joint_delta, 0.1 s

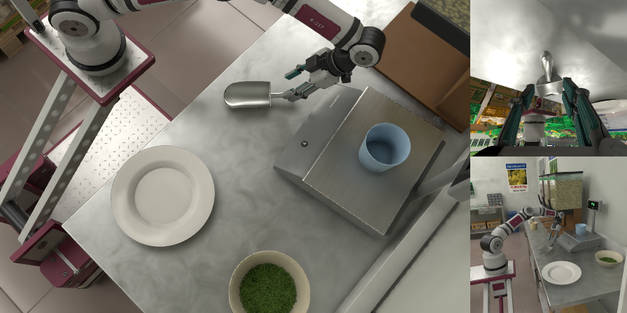R joints 45 65 -35 51 20 105 158, 526 -490 85, -37 45 -81, -78 -63 0, 51. Torso joints 430. Camera 33 -741 1115, 23 21 -95, 68 -73 0

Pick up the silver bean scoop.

R499500501505501495499500
